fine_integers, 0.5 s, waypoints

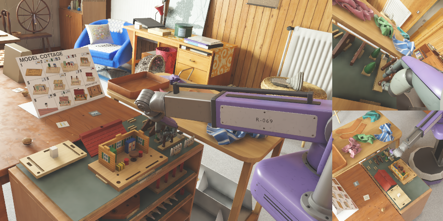R 611 223 65, 0 0 -100, 16 -99 0, 7, tips 15 37 122, 23 60 122, 6 60 123, -9 31 78, -18 32 70. Base. Camera -299 714 692, 80 -42 -43, -42 -90 10
61097,22279,6534,31285,2595,-25,735,1545,3750,12194,2337,5993,12236,618,5975,12269,-861,3120,7803,-1813,3185,6987,0,0,0

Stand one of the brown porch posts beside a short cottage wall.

59546,22769,9190,31285,2595,-25,0,1590,4587,11851,2263,5475,12133,566,5510,12090,-846,2941,7165,-1581,3010,6177,14,-4,0
